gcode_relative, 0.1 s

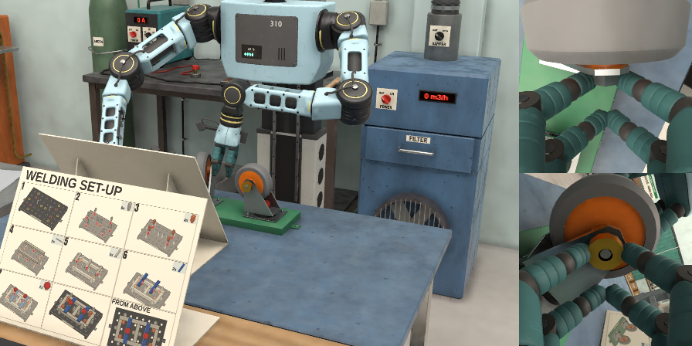R 421 -104 898, -20 98 -4, 38 12 92, 20, tips 18 -18 131, 19 19 131, -19 6 127, -19 -7 127. L 377 -11 906, 4 -17 -99, -97 -25 0, 13, tips 18 15 131, 19 -14 130, -19 -4 130, -19 7 130. Base. Camera 1913 783 1495, -86 -38 -33, -41 91 1

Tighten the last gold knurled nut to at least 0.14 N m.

T1 G91 G1 X-3.1 Y-0.9 Z-2.5 A-3.4 B11.6 C-0.5 S5.6
T2 G91 G1 X0.0 Y0.0 Z0.0 A0.0 B0.0 C0.0 S0.0
